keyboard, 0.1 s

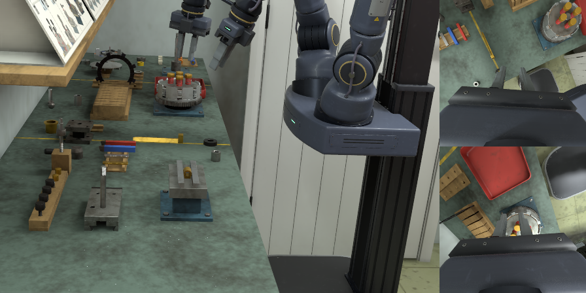R -78 359 1844, -12 99 9, 95 14 -29, 25. L 16 313 1532, -38 91 18, 42 -1 91, 30. Base. Camera 507, 2 33 94, 100 -7 0

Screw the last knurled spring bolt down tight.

R> d2 r3 w10 i1 q8 j1
